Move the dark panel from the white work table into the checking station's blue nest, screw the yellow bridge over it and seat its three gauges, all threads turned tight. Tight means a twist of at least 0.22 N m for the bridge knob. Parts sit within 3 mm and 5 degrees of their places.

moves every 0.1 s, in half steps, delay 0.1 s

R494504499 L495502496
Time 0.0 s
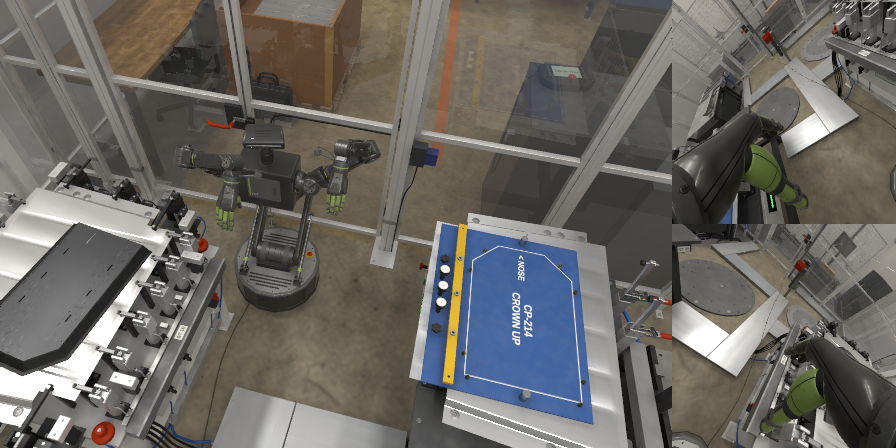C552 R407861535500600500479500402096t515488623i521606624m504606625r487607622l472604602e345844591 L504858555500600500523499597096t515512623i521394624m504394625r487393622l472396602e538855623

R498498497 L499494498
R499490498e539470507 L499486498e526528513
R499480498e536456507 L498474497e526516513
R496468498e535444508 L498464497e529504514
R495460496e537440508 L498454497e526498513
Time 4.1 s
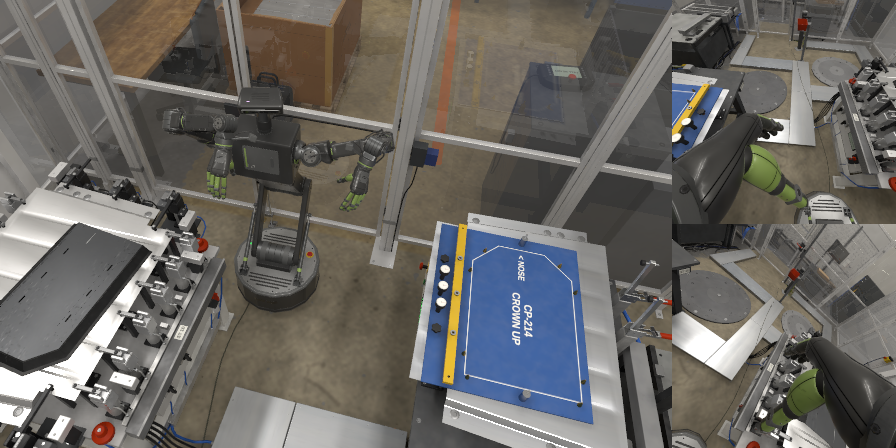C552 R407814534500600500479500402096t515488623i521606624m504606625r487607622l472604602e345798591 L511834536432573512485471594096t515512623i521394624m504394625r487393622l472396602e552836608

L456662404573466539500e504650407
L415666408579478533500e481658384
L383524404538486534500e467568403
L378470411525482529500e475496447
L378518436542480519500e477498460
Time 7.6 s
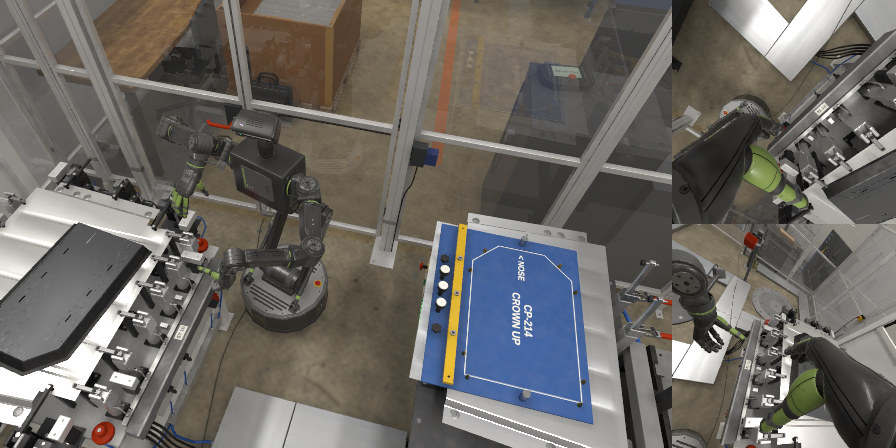C552 R379815511501600500441501419096t515488623i521606624m504606625r487607622l472604602e353795587 L387870466420546540459411520096t515512623i521394624m504394625r487393622l472396602e479852476

B542541419
B543541417
B543540418
B543539420
B542537423
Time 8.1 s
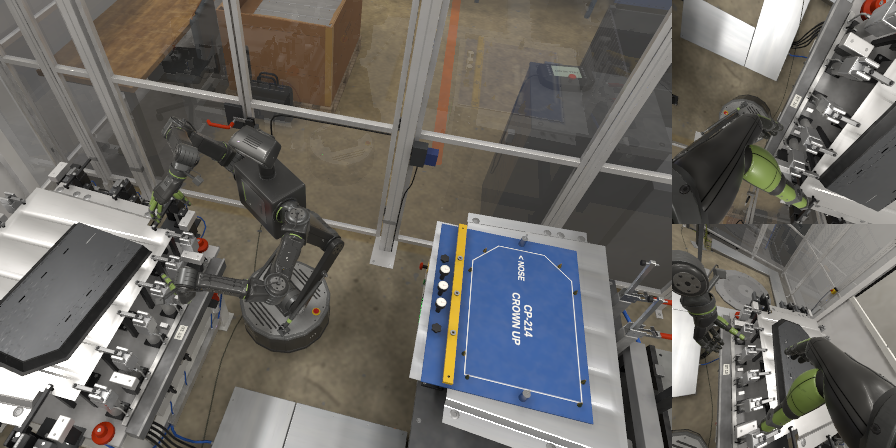C552 R360815500500600500420500440096t515488623i521606624m504606625r487607622l472604602e355795582 L353870455436545562467411531096t515512623i521394624m504394625r487393622l472396602e441853439

B540536425
B537534430
B533532435
B531529440
B527526447
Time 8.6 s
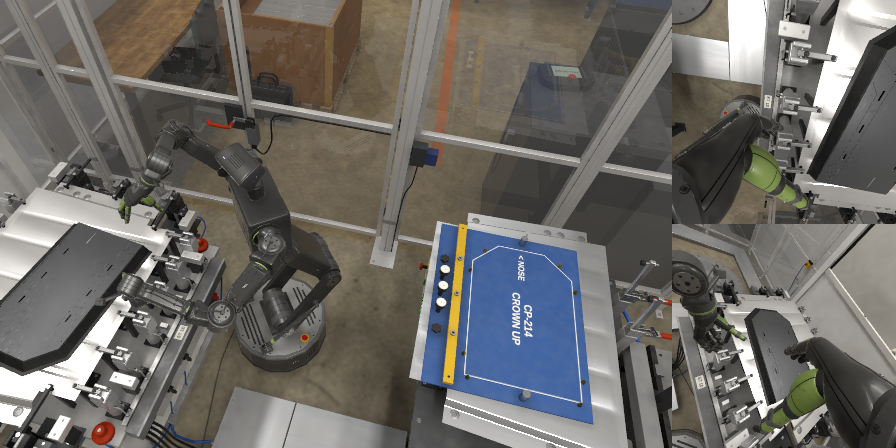C552 R338815498500600500407500464096t515488623i521606624m504606625r487607622l472604602e356795578 L320869457455545577477411539096t515512623i521394624m504394625r487393622l472396602e402853417

B523522455
B519519462
B515515470
B511511478
B507506487
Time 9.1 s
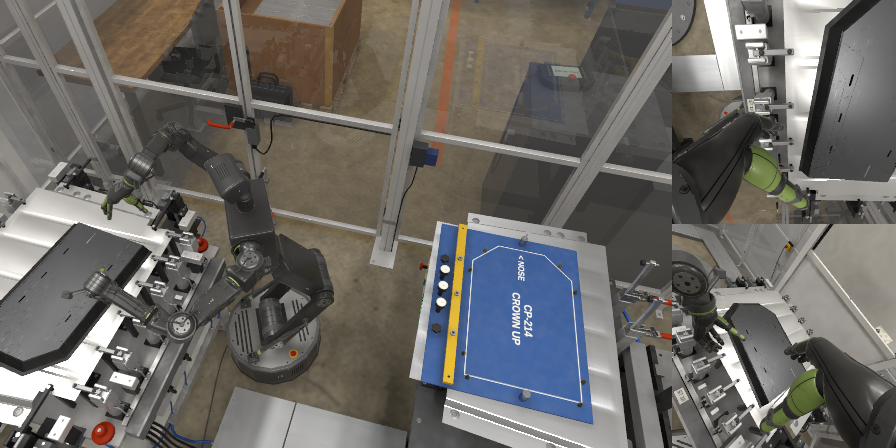C552 R326815500500600500402500478096t515488623i521606624m504606625r487607622l472604602e355795576 L302869461467545583483411542096t515512623i521394624m504394625r487393622l472396602e380852410

hold
hold
hold
hold
hold
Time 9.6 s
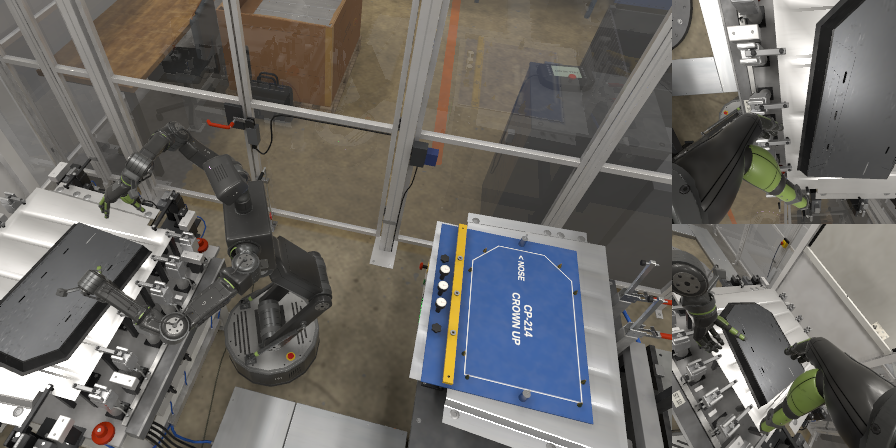C552 R325814500500600500402500479096t515488623i521606624m504606625r487607622l472604602e355795576 L300869462468545583484411542096t515512623i521394624m504394625r487393622l472396602e378853410

hold
hold
hold
hold
R481508525488512494500t500508501i500493501m500492500r500492500l500494503 Lt500492501i500507501m500508500r500508500l500506503
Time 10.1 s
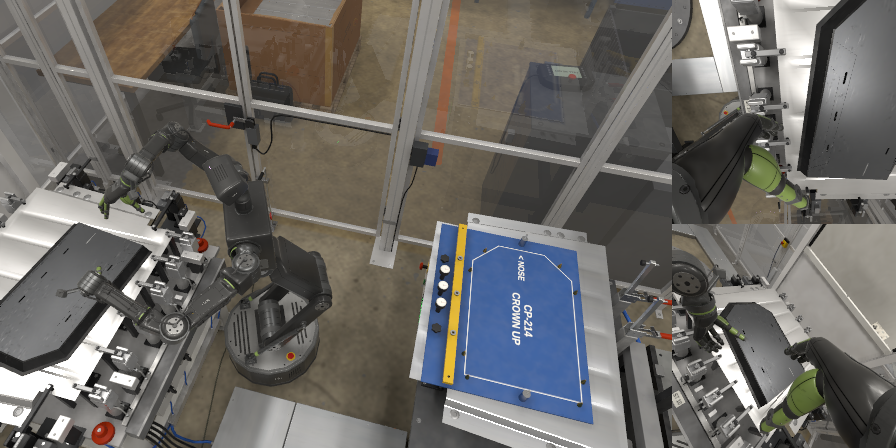C552 R325815500500600500402500479096t515488623i521606624m504606625r487607622l472604602e355795576 L300870462468545583483411542096t515512623i521394624m504394625r487393622l472396602e378853410

R456522549474524487500t500512501i500488501m500488500r500488500l500491505 Lt500489501i500512501m500512500r500512500l500509505
R428538576461536478500t500512501i500486501m500488500r500488500 Lt500488501i500514501m500512500r500512500
R415546592455546473500t500512500i500489500m500488500r500488500l501494503 Lt500488500i500512500m500512500r500512500l501506503
R412552597454552469500t500512500i500489500m500488500r500488500l501492503 Lt500488500i500511500m500512500r500512500l501509503
R415556595455556470500t500513500i500489500m500488500r500488500l501490502 Lt500487500i500511500m500512500r500512500l501510502
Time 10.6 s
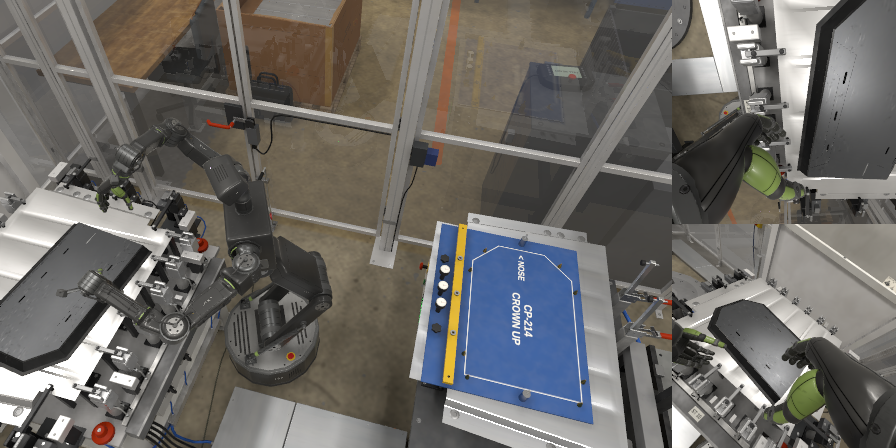C552 R309823515513594468402516508071t515504624i521589626m504590625r488591622l472594607e346808598 L300869462468545583483411542071t515497624i521411626m504410625r488409622l472406607e378853410

R419560590458556471500t500512500i500489500m500488500r500488500l500489501e488562581 L506496498t500487500i500511500m500512500r500512500l500511501
R422562588462558470500t500511500i500488500m500488500r500488500l500488500e496558571 Lt500489500i500512500m500512500r500512500l500512500
R424568587464560469500t500509500i500488500m500488500r500488500l500488500e498558560 L506498501t500490500i500512500m500512500r500512500l499512500
R422572585464562469500t500509500i500487500m500488500r500488500l500488500 L504498502498502501500t500491500i500513500m500512500r500512500l500512500
R426576583468562471500t500509500i500494500m500495500r500495500l500489500 Lt500491500i500506500m500505500r500505500l500511500
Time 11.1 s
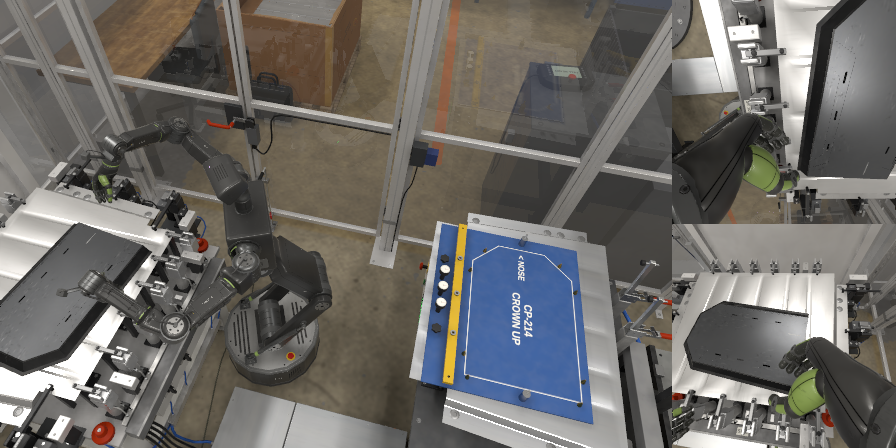C552 R286840538508570430427552544036t515520624i521571626m504572625r488572622l473575609e344824617 L301869462468545583484411542035t515479624i521429626m504429625r488428622l472425609e378853410

R430580578471564469500t500508500i500495500m500495500r500495500l500495500 Lt500495500i500505500m500505500r500505500l500505500
R436586573472564470500t500504500m500497500l500496500 Lt500497500m500503500r500503500l500503500
R440590568475566471500t500502499i500497499m500498499 L504498499t500498499i500503499m500501499l500501500
R444598563478568471500t501510497i500493498m500496499 Lt501489497i500507498m500503499
R449602557478568471500t500501500i500500499m500499500e493532505 Lt500496499i500502499m500501499
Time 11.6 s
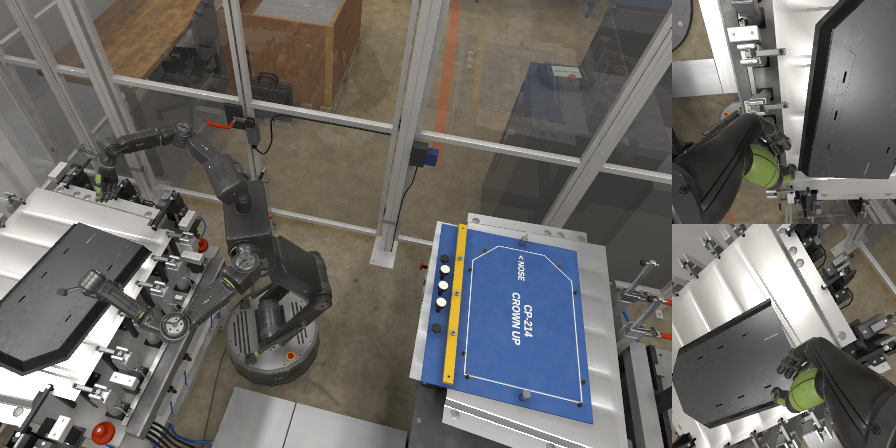C552 R266863557478551417478580555020t515529624i521563625m504565625r488565622l473567609e344837624 L301869462468546583484411543021t515472624i521437625m504435625r488435622l472433609e379853410

R458610548481570472500i500502501 L504498499500498500500t501491498i500504499m500503500
R466612538485568474500 Lt501487496i500506498m500504499
R475614527487562477500 Lt501488496m500504499
R484606519490552482500 Lt499508503i500494502m500498501
R492592510495532489500 L503496501
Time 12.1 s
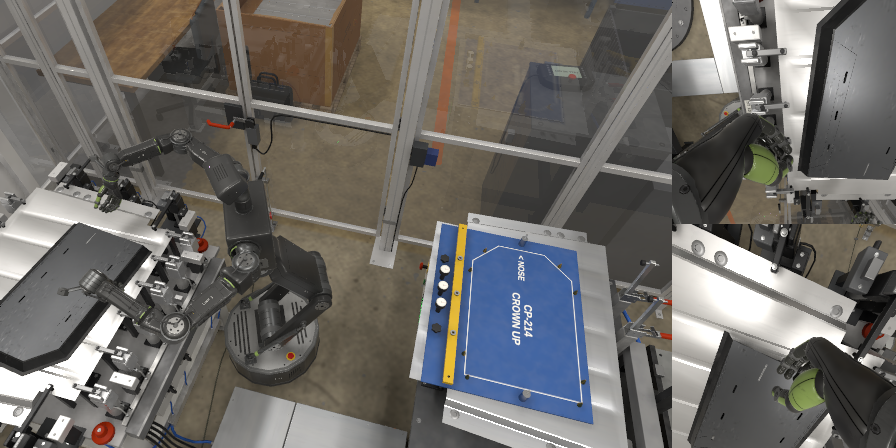C552 R254894568443549434529587539019t515530624i521564626m504564625r488565622l473566609e341847623 L301869462467546583484411543000t516457620i521445623m504440624r488436622l472433609e379853409

R498572504
R501538502
R503512501 L504498499t500502500
R504498499
R504496499
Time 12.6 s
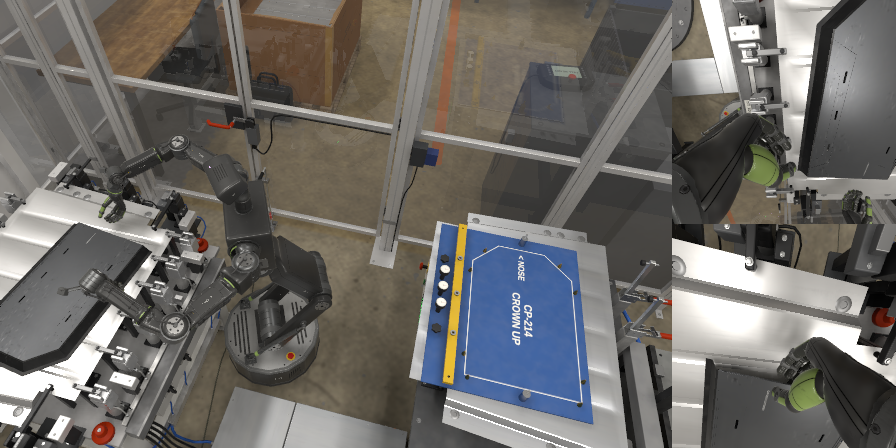C552 R253907570439550439535587535019t515530624i521564626m504564625r488565622l473566609e340851623 L301869462468546583484411543019t515470625i521436626m504436625r488436622l472433609e379852409

hold
hold
R503496498 L503498501
R504494499 L504496499
hold
hold
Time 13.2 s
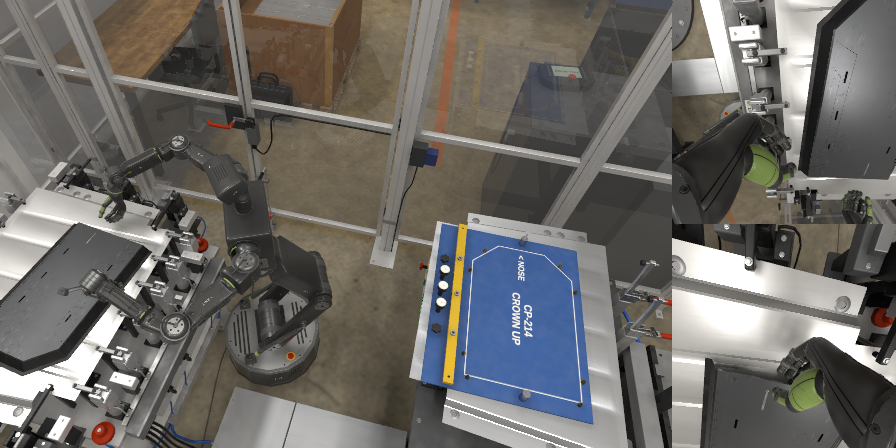C552 R253906570439550439535587535019t515530624i521564626m504564625r488565622l473566609e340851623 L301869462468546583484411543019t515470624i521436626m504436625r488436622l472433609e379852409

L503498501
hold
R501504497
R495516496
R491528494502500499500
R486538490
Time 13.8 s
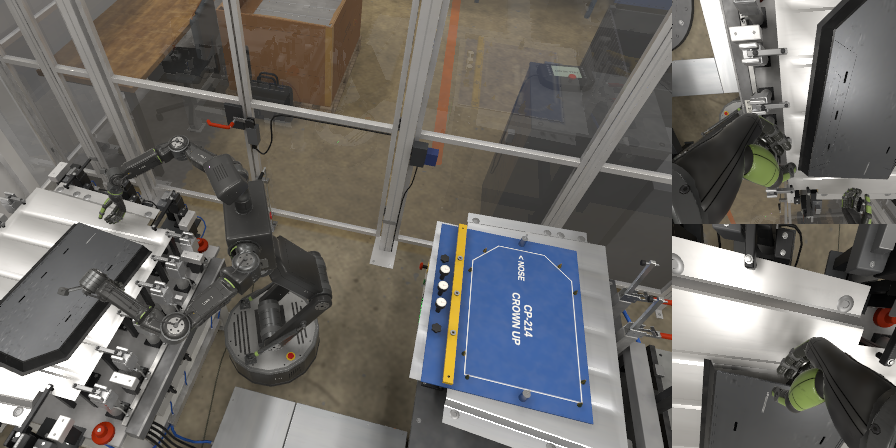C552 R252910569439550439535586536019t515530624i521564626m504564625r488565622l473566609e339852621 L301869462467546583484411543019t515470624i521436626m504436625r488436622l472433609e379852409

R479540483502502499500
R472534478502502499500
R470522470
R470510467
R475504471
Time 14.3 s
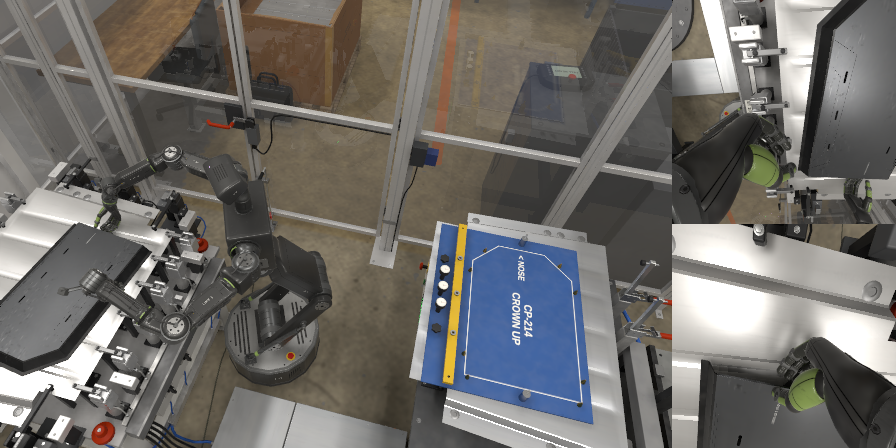C552 R244918563439551440537586536018t515530624i521564626m504561624r488565622l473566609e333857609 L301869462468546583484411543019t515470624i521436626m504436625r488436622l472433609e379852409

R481502476m500504501
R487502485
Rm500505501
Rm500505502
Rm500506502
